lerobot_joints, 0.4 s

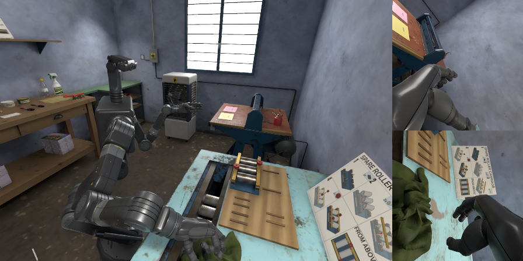R joints -31 56 82 84 77 -74 -67, 240 -775 146, 24 -49 -84, 97 22 14, 40, tips 15 19 124, 24 74 126, 6 74 125, -10 40 66, -21 40 59. L joints 20 -1 0 132 15 -56 87, 520 143 260, 65 -75 10, -76 -65 4, 96, tips 15 12 123, 21 -106 124, 4 -106 125, -13 -107 122, -28 -104 102. Torso joints 262. Base. Camera 100 -1043 651, 30 86 -42, 95 -32 3
{"right_j1.pos": -30.7, "right_j2.pos": 55.8, "right_j3.pos": 81.5, "right_j4.pos": 84.3, "right_j5.pos": 77.1, "right_j6.pos": -74.1, "right_j7.pos": -66.6, "right_grip.pos": 42, "right_thumb_x.pos": 14.7, "right_thumb_y.pos": 18.9, "right_thumb_z.pos": 124.3, "right_index_x.pos": 23.5, "right_index_y.pos": 74.0, "right_index_z.pos": 125.7, "right_middle_x.pos": 6.2, "right_middle_y.pos": 74.1, "right_middle_z.pos": 125.1, "right_ring_x.pos": -9.7, "right_ring_y.pos": 40.3, "right_ring_z.pos": 65.7, "right_little_x.pos": -20.9, "right_little_y.pos": 39.6, "right_little_z.pos": 59.4, "left_j1.pos": 20.4, "left_j2.pos": -0.5, "left_j3.pos": 0.1, "left_j4.pos": 132.1, "left_j5.pos": 14.6, "left_j6.pos": -56.4, "left_j7.pos": 87.4, "left_grip.pos": 100, "left_thumb_x.pos": 15.0, "left_thumb_y.pos": 12.0, "left_thumb_z.pos": 123.1, "left_index_x.pos": 21.1, "left_index_y.pos": -105.7, "left_index_z.pos": 124.2, "left_middle_x.pos": 4.0, "left_middle_y.pos": -106.2, "left_middle_z.pos": 125.3, "left_ring_x.pos": -12.6, "left_ring_y.pos": -106.9, "left_ring_z.pos": 121.5, "left_little_x.pos": -28.1, "left_little_y.pos": -104.4, "left_little_z.pos": 102.2, "t1.pos": 262.0, "forward.pos": 0.0, "left.pos": 0.0, "turn_left.pos": 0.0}

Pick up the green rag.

{"right_j1.pos": -30.2, "right_j2.pos": 54.5, "right_j3.pos": 80.0, "right_j4.pos": 84.3, "right_j5.pos": 76.8, "right_j6.pos": -72.6, "right_j7.pos": -67.6, "right_grip.pos": 42, "right_thumb_x.pos": 14.6, "right_thumb_y.pos": 19.1, "right_thumb_z.pos": 124.3, "right_index_x.pos": 23.6, "right_index_y.pos": 74.0, "right_index_z.pos": 125.7, "right_middle_x.pos": 6.2, "right_middle_y.pos": 74.1, "right_middle_z.pos": 125.2, "right_ring_x.pos": -9.8, "right_ring_y.pos": 40.3, "right_ring_z.pos": 65.8, "right_little_x.pos": -20.7, "right_little_y.pos": 39.5, "right_little_z.pos": 59.4, "left_j1.pos": 20.4, "left_j2.pos": -0.6, "left_j3.pos": 0.1, "left_j4.pos": 132.1, "left_j5.pos": 14.5, "left_j6.pos": -56.5, "left_j7.pos": 87.4, "left_grip.pos": 100, "left_thumb_x.pos": 15.0, "left_thumb_y.pos": 12.0, "left_thumb_z.pos": 123.1, "left_index_x.pos": 21.1, "left_index_y.pos": -105.6, "left_index_z.pos": 124.2, "left_middle_x.pos": 4.0, "left_middle_y.pos": -106.2, "left_middle_z.pos": 125.3, "left_ring_x.pos": -12.6, "left_ring_y.pos": -106.9, "left_ring_z.pos": 121.5, "left_little_x.pos": -28.1, "left_little_y.pos": -104.4, "left_little_z.pos": 102.2, "t1.pos": 262.0, "forward.pos": 0.1, "left.pos": 0.1, "turn_left.pos": 0.0}
